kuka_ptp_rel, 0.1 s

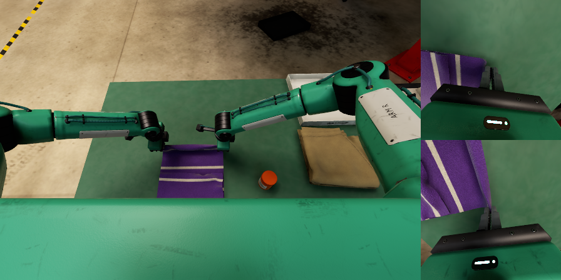R joints 74 16 -123 89 61 -54 1, 529 -49 845, 15 0 -99, 99 -1 15, 4. L joints 63 41 -106 96 54 -58 -19, 528 212 846, 14 0 -99, 99 1 14, 6. Torso joints 831. Base. Head 0 60. Camera 123 1 1604, 49 0 -87, 0 -100 0

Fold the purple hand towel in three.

R: PTP_REL {A1 0.36, A2 0.49, A3 -0.15, A4 2.67, A5 -2.77, A6 -1.20, A7 3.03}
R: GRIP(1.1)
L: PTP_REL {A1 -0.12, A2 1.25, A3 0.02, A4 2.77, A5 -2.62, A6 -0.60, A7 2.18}
L: GRIP(7.4)
